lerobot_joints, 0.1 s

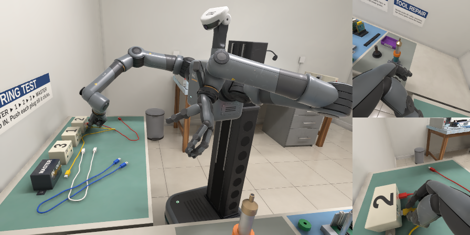R joints 95 46 -114 73 -98 83 14, 626 -267 36, 57 -24 -79, -64 -73 -24, 0, tips 12 37 123, 24 57 125, 6 44 65, -13 42 58. L joints -57 83 77 141 -110 88 -24, 391 374 251, 78 -12 -62, 18 -90 40, 96, tips 17 13 122, 29 -106 123, 6 -107 125, -18 -107 121. Torso joints 543. Base. Camera 615 848 506, -38 -85 -36, -92 38 5
{"right_j1.pos": 95.3, "right_j2.pos": 45.5, "right_j3.pos": -114.0, "right_j4.pos": 73.1, "right_j5.pos": -97.8, "right_j6.pos": 83.2, "right_j7.pos": 14.2, "right_grip.pos": 0, "right_thumb_x.pos": 12.3, "right_thumb_y.pos": 37.4, "right_thumb_z.pos": 122.8, "right_index_x.pos": 24.3, "right_index_y.pos": 56.6, "right_index_z.pos": 125.4, "right_middle_x.pos": 5.6, "right_middle_y.pos": 44.2, "right_middle_z.pos": 65.2, "right_ring_x.pos": -13.5, "right_ring_y.pos": 42.2, "right_ring_z.pos": 58.1, "left_j1.pos": -57.4, "left_j2.pos": 82.6, "left_j3.pos": 76.7, "left_j4.pos": 141.2, "left_j5.pos": -110.3, "left_j6.pos": 88.2, "left_j7.pos": -23.7, "left_grip.pos": 100, "left_thumb_x.pos": 16.9, "left_thumb_y.pos": 12.6, "left_thumb_z.pos": 122.0, "left_index_x.pos": 29.1, "left_index_y.pos": -106.0, "left_index_z.pos": 123.5, "left_middle_x.pos": 5.6, "left_middle_y.pos": -106.9, "left_middle_z.pos": 124.6, "left_ring_x.pos": -18.0, "left_ring_y.pos": -107.0, "left_ring_z.pos": 121.0, "t1.pos": 542.9, "forward.pos": 0.0, "left.pos": 0.0, "turn_left.pos": 0.0}

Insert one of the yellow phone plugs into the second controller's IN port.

{"right_j1.pos": 94.0, "right_j2.pos": 45.2, "right_j3.pos": -112.5, "right_j4.pos": 70.0, "right_j5.pos": -95.8, "right_j6.pos": 82.6, "right_j7.pos": 15.6, "right_grip.pos": 0, "right_thumb_x.pos": 22.3, "right_thumb_y.pos": 72.5, "right_thumb_z.pos": 104.3, "right_index_x.pos": 21.4, "right_index_y.pos": 18.9, "right_index_z.pos": 101.6, "right_middle_x.pos": 5.6, "right_middle_y.pos": 45.1, "right_middle_z.pos": 64.5, "right_ring_x.pos": -13.5, "right_ring_y.pos": 43.2, "right_ring_z.pos": 57.2, "left_j1.pos": -57.4, "left_j2.pos": 82.9, "left_j3.pos": 76.5, "left_j4.pos": 140.9, "left_j5.pos": -110.3, "left_j6.pos": 88.1, "left_j7.pos": -23.7, "left_grip.pos": 100, "left_thumb_x.pos": 16.8, "left_thumb_y.pos": 12.6, "left_thumb_z.pos": 122.0, "left_index_x.pos": 29.1, "left_index_y.pos": -106.0, "left_index_z.pos": 123.5, "left_middle_x.pos": 5.6, "left_middle_y.pos": -106.9, "left_middle_z.pos": 124.6, "left_ring_x.pos": -18.0, "left_ring_y.pos": -107.0, "left_ring_z.pos": 121.0, "t1.pos": 542.8, "forward.pos": 0.0, "left.pos": 0.0, "turn_left.pos": 0.0}
